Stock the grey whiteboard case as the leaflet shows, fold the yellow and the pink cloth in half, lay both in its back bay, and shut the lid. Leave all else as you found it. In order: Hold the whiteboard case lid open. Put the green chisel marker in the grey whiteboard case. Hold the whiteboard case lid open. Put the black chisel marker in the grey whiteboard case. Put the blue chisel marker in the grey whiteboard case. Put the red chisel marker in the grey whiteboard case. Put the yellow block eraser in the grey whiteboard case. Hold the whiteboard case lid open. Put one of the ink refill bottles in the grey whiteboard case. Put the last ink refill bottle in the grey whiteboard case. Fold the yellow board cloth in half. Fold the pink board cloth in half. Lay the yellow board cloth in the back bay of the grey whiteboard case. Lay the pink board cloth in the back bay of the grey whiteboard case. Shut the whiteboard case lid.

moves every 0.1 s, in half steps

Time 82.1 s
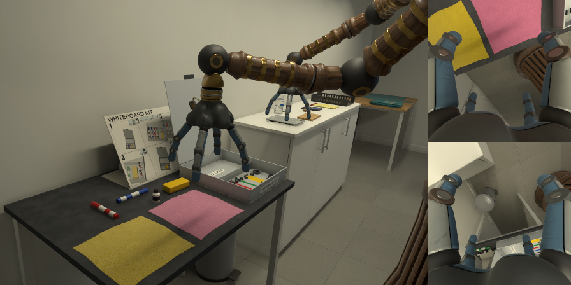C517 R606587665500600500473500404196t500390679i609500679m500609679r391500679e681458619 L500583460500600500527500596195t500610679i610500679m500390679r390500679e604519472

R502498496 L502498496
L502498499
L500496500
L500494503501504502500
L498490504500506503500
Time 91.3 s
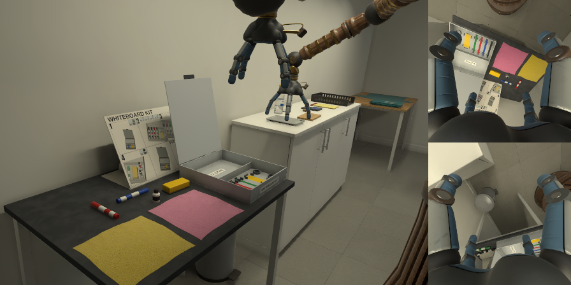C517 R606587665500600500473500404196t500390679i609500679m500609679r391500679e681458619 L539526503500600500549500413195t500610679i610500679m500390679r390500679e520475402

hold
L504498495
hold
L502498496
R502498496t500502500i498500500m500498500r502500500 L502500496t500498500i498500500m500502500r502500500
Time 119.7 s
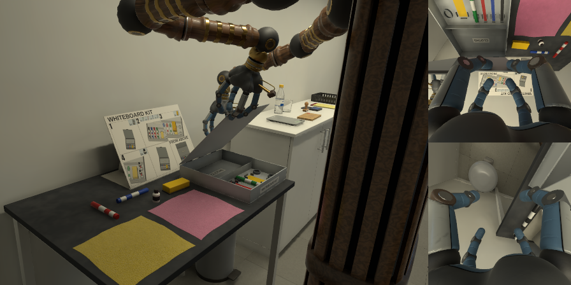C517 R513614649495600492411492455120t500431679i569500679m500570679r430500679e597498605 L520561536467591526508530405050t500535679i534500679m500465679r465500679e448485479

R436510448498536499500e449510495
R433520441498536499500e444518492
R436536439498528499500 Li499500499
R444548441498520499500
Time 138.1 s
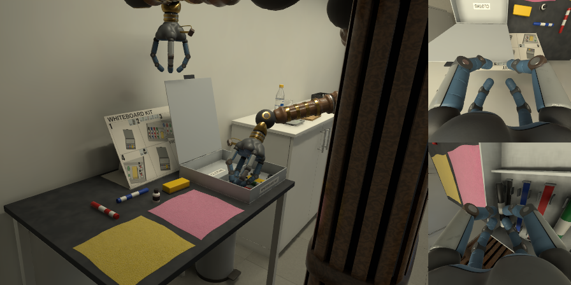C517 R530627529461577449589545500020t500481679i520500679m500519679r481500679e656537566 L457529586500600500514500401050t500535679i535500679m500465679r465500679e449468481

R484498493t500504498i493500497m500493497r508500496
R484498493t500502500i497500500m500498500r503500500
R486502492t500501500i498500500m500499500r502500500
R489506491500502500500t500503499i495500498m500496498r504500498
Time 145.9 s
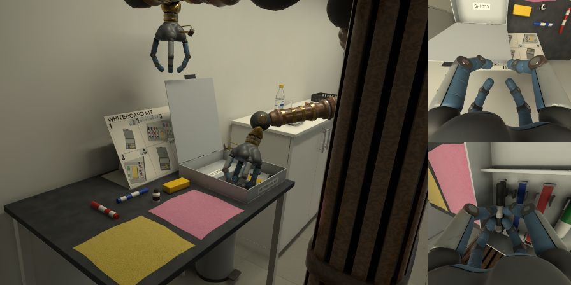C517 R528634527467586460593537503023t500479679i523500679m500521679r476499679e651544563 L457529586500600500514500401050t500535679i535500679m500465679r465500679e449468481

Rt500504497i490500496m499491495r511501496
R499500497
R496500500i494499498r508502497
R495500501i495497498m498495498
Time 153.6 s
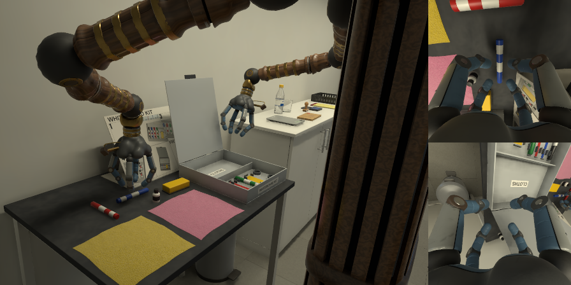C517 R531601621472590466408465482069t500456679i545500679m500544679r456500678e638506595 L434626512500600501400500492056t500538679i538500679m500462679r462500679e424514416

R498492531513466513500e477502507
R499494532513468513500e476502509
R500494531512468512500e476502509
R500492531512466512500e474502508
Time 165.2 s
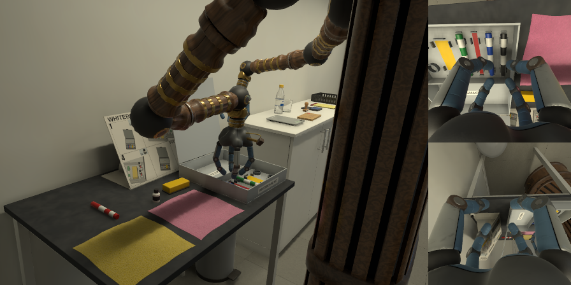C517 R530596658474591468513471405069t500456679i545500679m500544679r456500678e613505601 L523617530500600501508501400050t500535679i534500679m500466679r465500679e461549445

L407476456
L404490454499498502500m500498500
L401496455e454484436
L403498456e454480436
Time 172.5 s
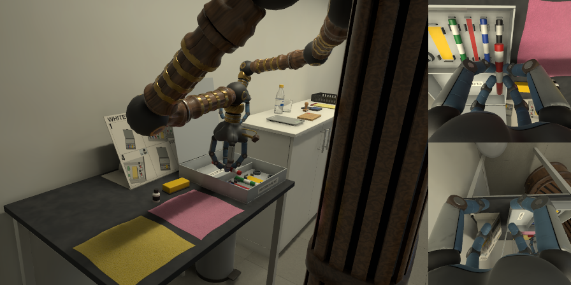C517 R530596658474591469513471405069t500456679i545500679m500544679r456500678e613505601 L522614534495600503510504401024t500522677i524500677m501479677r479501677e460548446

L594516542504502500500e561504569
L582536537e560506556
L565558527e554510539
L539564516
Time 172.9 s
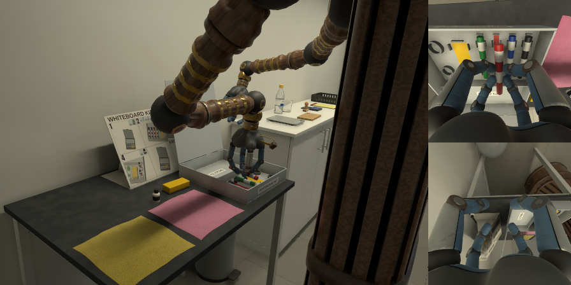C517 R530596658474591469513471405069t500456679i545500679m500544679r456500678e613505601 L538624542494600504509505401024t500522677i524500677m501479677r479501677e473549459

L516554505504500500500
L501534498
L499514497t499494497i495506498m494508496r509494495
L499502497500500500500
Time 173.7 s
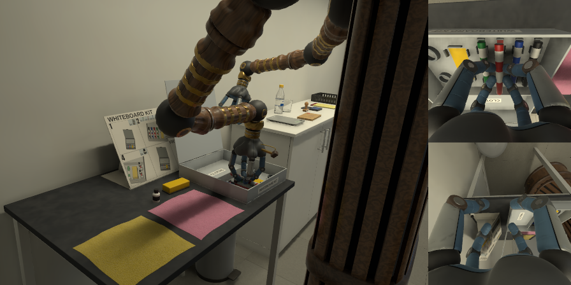C517 R530596658474591469513471405069t500456679i545500679m500544679r456500678e613505601 L539630543493600505509506401024t500522677i524500677m501479677r479501677e477552459

L495510497
L497514498
L499516497
L502514497501502498500
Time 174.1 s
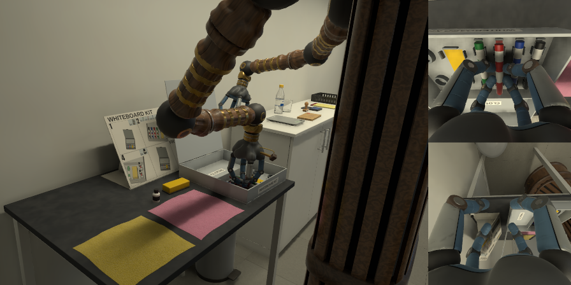C517 R530596658474591469513471405069t500456679i545500679m500544679r456500678e613505601 L538634543494600505508505400024t500522677i524500677m501479677r479501677e477552458

L503510495499500497500
L501506494498500496500
L502504497497500493500
L501504498495500492500
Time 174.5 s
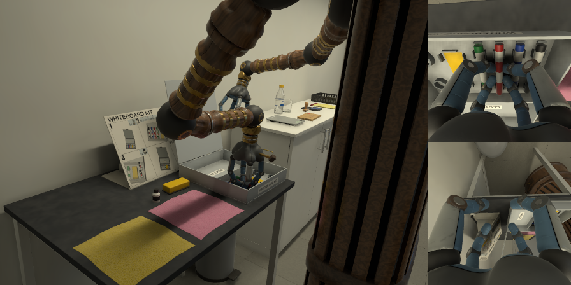C517 R530596658474591469513471405069t500456679i545500679m500544679r456500678e613505601 L539635542498600503508503400024t500522677i524500677m501479677r479501677e478553457

L498504499493500491500t499496498i497504499m496506497r507496497
Lt500499499i499501499m498502499r502498499
Lt500501500i501500500m500499500r499500500
L502500497500500500500t500501500i501500500m500499500r499500500
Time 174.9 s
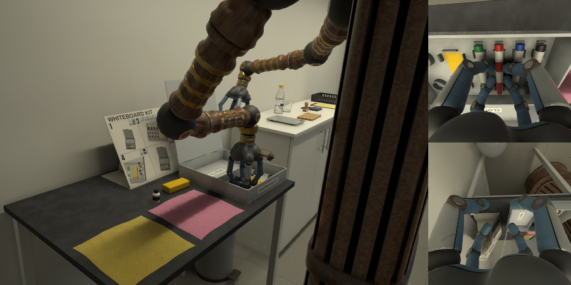C517 R530596658474591469513471405069t500456679i545500679m500544679r456500678e613505601 L539636542501600500508500400026t500523677i525499678m502478677r478502677e478553457

Lt500502500i502501500m500498500r498499500
Lt500503500i503501500m499497500r497499500
Li503501500m499497500
Lt500502500i503501500m499497500r497499500
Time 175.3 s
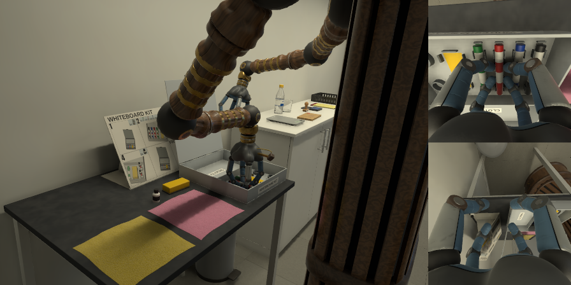C517 R530596658474591469513471405069t500456679i545500679m500544679r456500678e613505601 L539636542501600500508500400030t500526677i527500677m501476677r476501677e478553458

hold
hold
hold
Lr499501500
Lm500498501
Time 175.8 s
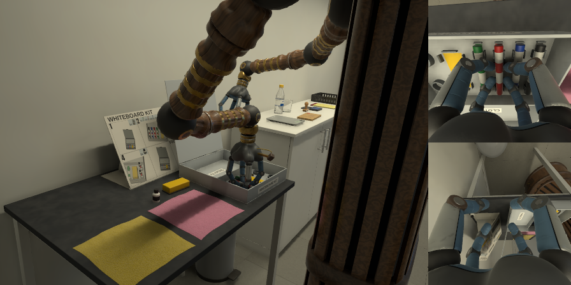C517 R530596658474591469513471405069t500456679i545500679m500544679r456500678e613505601 L539636542501600500508500400032t500526677i528501677m501475677r475500676e478553458

L499500497
L498500499
Li501499501m501498501r498501501e498492511
L499500497
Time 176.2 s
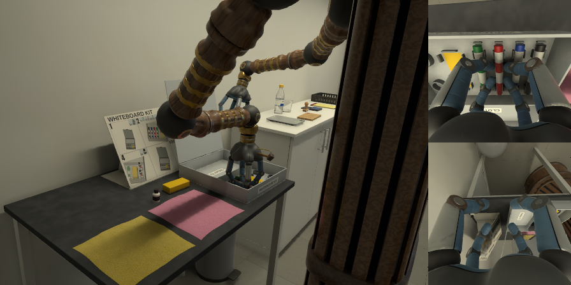C517 R530596658474591469513471405069t500456679i545500679m500544679r456500678e613505601 L539636542501600500508500400032t500526677i529501678m501474677r475501676e477553458

hold
Li500499500
Lr498502501
Lm501499500
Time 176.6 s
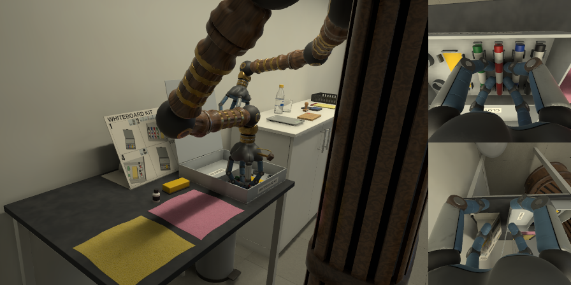C517 R530596658474591469513471405069t500456679i545500679m500544679r456500678e613505601 L539636542501600500508500400033t500526677i528500678m501474677r475500676e477552458

Lr498502502
Lm502499500r498503502
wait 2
Lm502499501
Lr497503501
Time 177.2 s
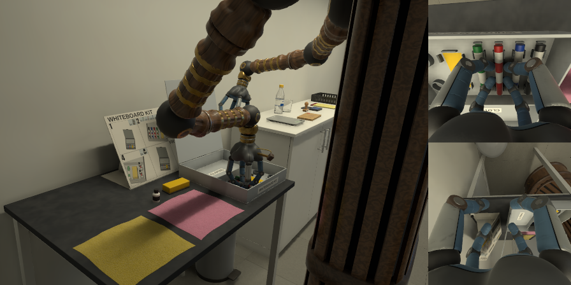C517 R530596658474591469513471405069t500456679i545500679m500544679r456500678e613505601 L539636542500600500508500400032t500526677i528500678m501474677r476501677e477552458

L499492497
L499474497m501500501
L493448496500496500500i499500500
L480424495500488500500t500501500i500500501m498499500r499498500
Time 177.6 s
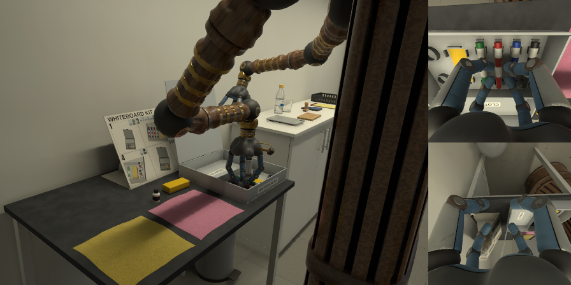C517 R530596658474591469513471405069t500456679i545500679m500544679r456500678e613505601 L537628542500600500510500401033t500526677i528500678m503474678r473504678e476552458

L467420492500478500500t500507501i505500501m498493500r494497501e473484498
L454434491498470499500t500513502i511500501m498487501r488497501
L445454491497464501500t500517502i516500501m499483501r483498501
L442470489499462502500t500518501i519500501m499481501r481499501
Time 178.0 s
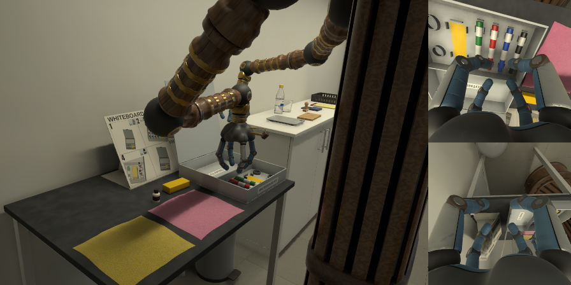C517 R530596658474591469513471405069t500456679i545500679m500544679r456500678e613505601 L527615541501600500533500406062t500542679i540500679m500460679r460500679e470550454

L443482490499462502500t500518500i519500500m500481500r480500500
L443490490500464500500t500513500i515500500m500485500r485500500
L443494490500464500500
L443498490499464502500e490506478
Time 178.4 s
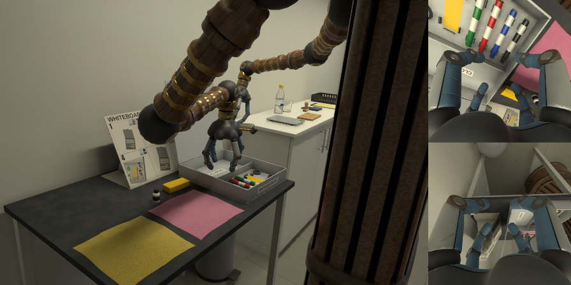C517 R530596658474591469513471405069t500456679i545500679m500544679r456500678e613505601 L515614539501600500558500418094t500557679i557500679m500443679r443500679e467553446

L443500490499464502500e491504480
L441498490500462500500e493506477
L442498489500462500500
L444500488499464502500
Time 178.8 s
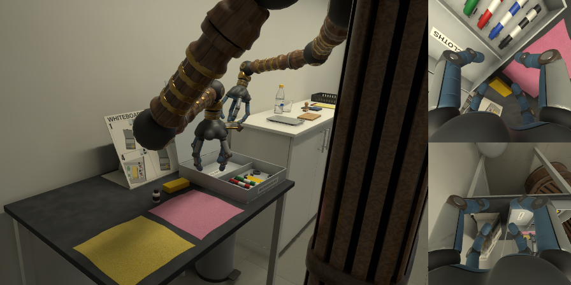C517 R530596658474591469513471405069t500456679i545500679m500544679r456500678e613505601 L502614537501600500579499438095t500557679i557500679m500443679r443500679e466556440

L446500489499464502500
L443498490499464502500
L443500490502464501500
L443500490502464501500e495504485
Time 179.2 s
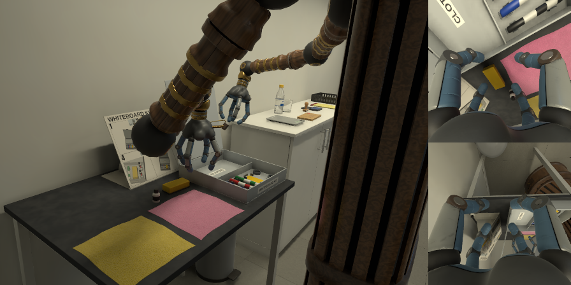C517 R530596658474591469513471405069t500456679i545500679m500544679r456500678e613505601 L489614536501600500593499462095t500557679i557500679m500443679r443500679e466558435

L443502490500464500500e493502489
L443506490499464502500e497502489
L445512491499464502500e502504489
L445520491502464501500e504506489
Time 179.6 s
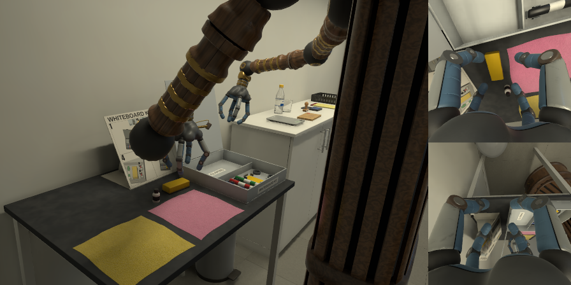C517 R530596658474591469513471405069t500456679i545500679m500544679r456500678e613505601 L477616534501600500599499489095t500557679i557500679m500443679r443500679e466559431

L452528490502470501500
L470534492499480502500
L487530495499490502500
L498516496
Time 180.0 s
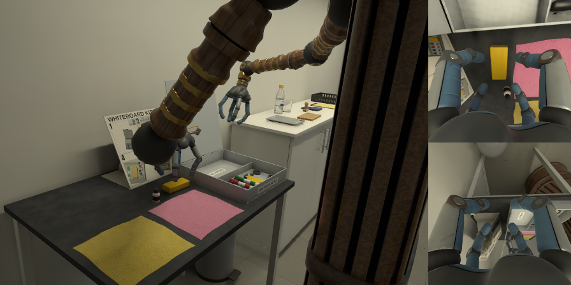C517 R530596658474591469513471405069t500456679i545500679m500544679r456500678e613505601 L471623533500600499600500503095t500557679i557500679m500443679r443500679e468561429

L499502497502500501500
hold
hold
hold
L501514498
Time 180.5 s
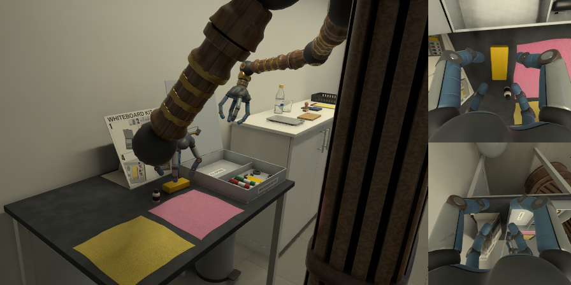C517 R530596658474591469513471405069t500456679i545500679m500544679r456500678e613505601 L471623533500600500600500502095t500557679i557500679m500443679r443500679e468562429

L501528498
L501536498
L501536498
L502534497e501500505
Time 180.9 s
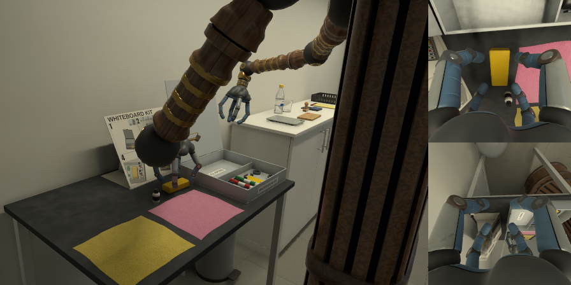C517 R530596658474591469513471405069t500456679i545500679m500544679r456500678e613505601 L471630533500600500600500502095t500557679i557500679m500443679r443500679e470563429

L502528497
L499514497
hold
L499498497
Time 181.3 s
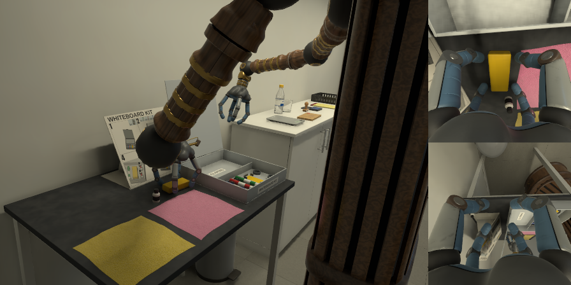C517 R530596658474591469513471405069t500456679i545500679m500544679r456500678e613505601 L471634534500600500600500502095t500557679i557500679m500443679r443500679e470563429

Lt500493500i494500500m500506500r506500500
Lt500488500i488500500m500511500r511500500
Lt500487500i487500500m500512500r512500500
Lt500487500i487500500m500512500r512500500
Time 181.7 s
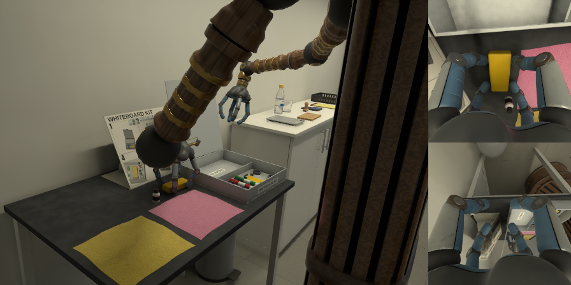C517 R530596658474591469513471405069t500456679i545500679m500544679r456500678e613505601 L471634534500600500600500502072t500545679i546500679m500453679r453500679e470563429

Lt500494500i493500500m500511500r511500500
Lt500499500i499500500m500506500r505500500
Lt500495498i493501498m499504498r504499498
Lt500489496i486501495m499510496r509499496
Lt500485494i480502492m498517493r516499493
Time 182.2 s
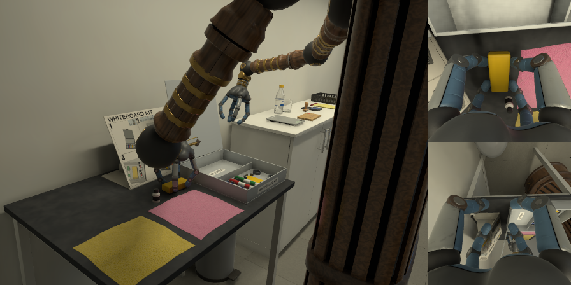C517 R530596658474591469513471405069t500456679i545500679m500544679r456500678e613505601 L471634534500600500600500502065t500541679i543498679m501457679r458501679e470563429

Li480503492m498517493r517499493
Li482506493r516497494
Lr514495495
Li482507493
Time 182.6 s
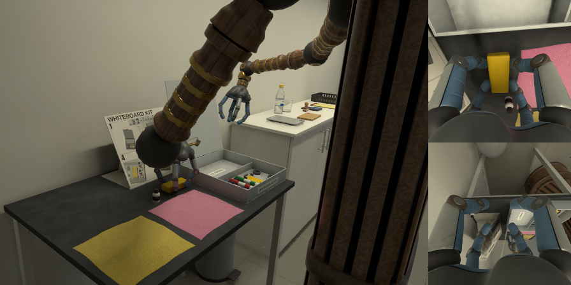C517 R530596658474591469513471405069t500456679i545500679m500544679r456500678e613505601 L471634534500600500600500502060t500539678i542496678m502459678r460503677e470563429

Li482508493r513494495
hold
L502488497
L502468497i482509493m495515494r513493495
L507444500500504500500
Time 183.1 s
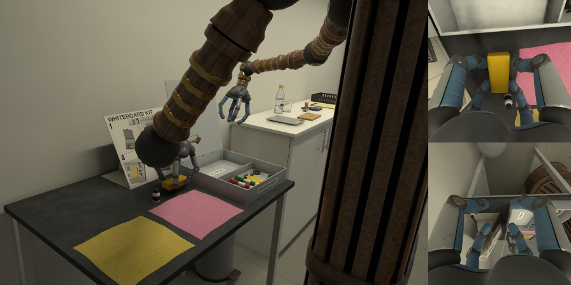C517 R530596658474591469513471405069t500456679i545500679m500544679r456500678e613505601 L471630533500600500600500502060t500539678i542497678m502459678r460502677e470563428

L517422503500508500500e478480517
L533416508502518501500i482510493r513492495e476476525
L551428516502528501500e481476535
L565448520499534502500i482511493e491478543
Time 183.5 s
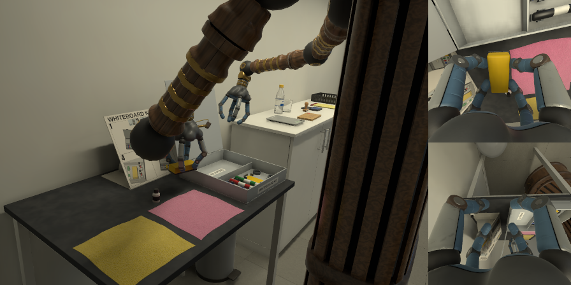C517 R530596658474591469513471405069t500456679i545500679m500544679r456500678e613505601 L480614536499600501599501486060t500540678i542497678m503459678r460502677e466559432

L571466521499536502500e497480545
L571482521502536501500i482512493m494515494r513491495e501482542
L569492520502534501500e502484540
L570496519501534503500e505484543
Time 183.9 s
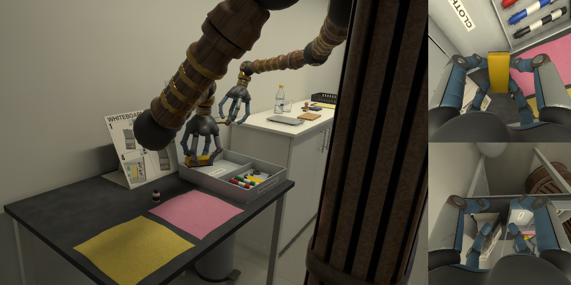C517 R530596658474591469513471405069t500456679i545500679m500544679r456500678e613505601 L495611542498600502592503460060t500540679i542498678m503460678r460502677e466556440

L569498520501536503500i482512493m493514495e508482545
L569500520502536501500e510482546
L569500520502536501500
L569498520501536503500m492514495r513490496
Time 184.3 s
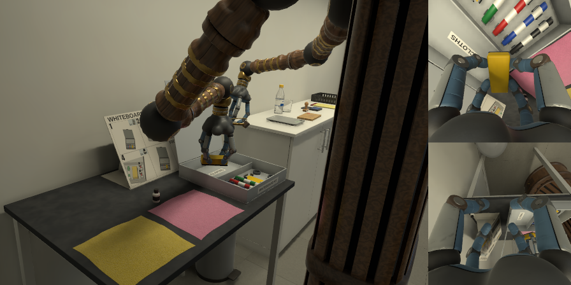C517 R530596658474591469513471405069t500456679i545500679m500544679r456500678e613505601 L510611547496600503577505437060t500540678i542498678m503459678r460502677e468552449

L572496520501536503500
L570498519501534503500
L569498520501534503500e519476551
L569498520502536501500t501488495m491515494r513489494e520472552
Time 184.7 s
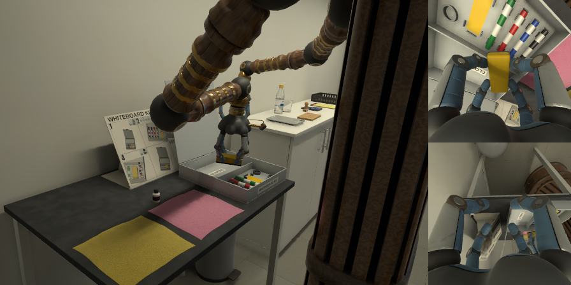C517 R530596658474591469513471405069t500456679i545500679m500544679r456500678e613505601 L526611552494600504557506418061t500540678i542497678m503459678r460502678e473548460

L568496522502536501500
L570500519501536503500
L570504519501536503500
L569510520501536503500
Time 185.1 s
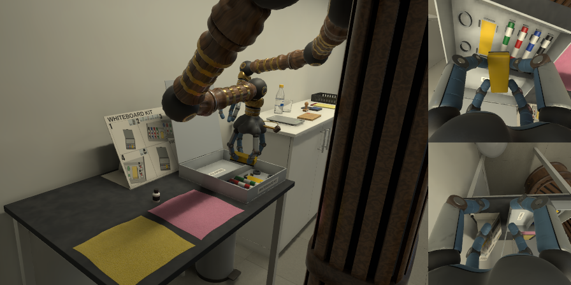C517 R530596658474591469513471405069t500456679i545500679m500544679r456500678e613505601 L541612557493600505533507406061t500540678i542497678m503459678r460501678e479543470

L568518522501534503500
L564534517501532503500e546482544
L555556514501526503500e546490532
L534560509502518501500t501488496m490515494r513489495
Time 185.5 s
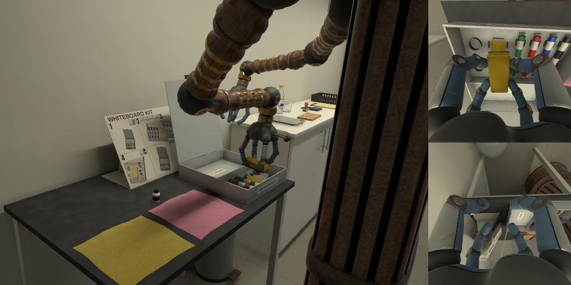C517 R530596658474591469513471405069t500456679i545500679m500544679r456500678e613505601 L554621562492599506511507401061t500540678i542497678m503459678r460501678e489540479

L516552500
L502532497501502498500
L499512497
hold
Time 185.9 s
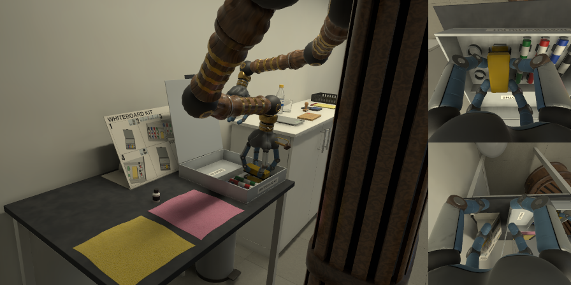C517 R530596658474591469513471405069t500456679i545500679m500544679r456500678e613505601 L555627562492600506509507401061t500540679i542497678m502459678r460501678e493542479

Lt501488495m489515494
hold
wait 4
L502498492502502501500
L503502488502504501500t501488495m488515494
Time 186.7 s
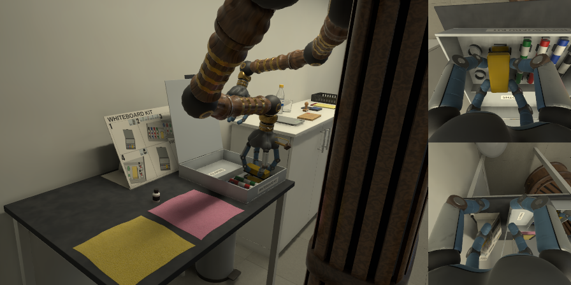C517 R530596658474591469513471405069t500456679i545500679m500544679r456500678e613505601 L555627562492599507508508401061t500539679i542497678m502459678r460501678e492542479

L501504491t501488495
L500506496499502502500t501488495
L499512497t501488495
L500516496500500500500t501488495
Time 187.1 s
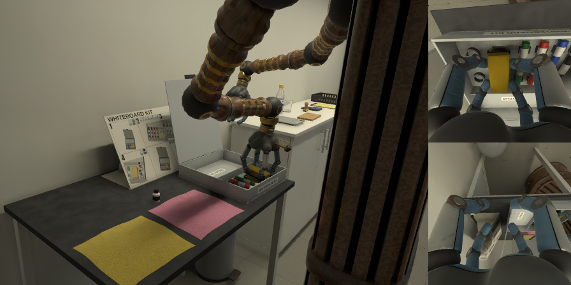C517 R530596658474591469513471405069t500456679i545500679m500544679r456500678e613505601 L555629561491599507507507400061t500539678i542497678m502459678r460501678e493543478

L503512495t501488495
L503508495499500497500t501488495
L502504497496500495500t501488496
L499504497495500492500t501488496
